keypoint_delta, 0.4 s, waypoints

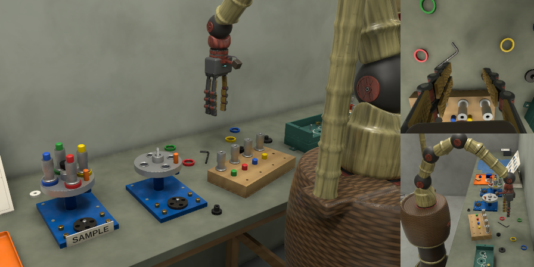R 66 447 1363, 0 100 -1, 67 1 75, 54. Base. Camera 618, 0 37 93, 100 -1 0

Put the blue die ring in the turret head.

R559517641494500508505499498
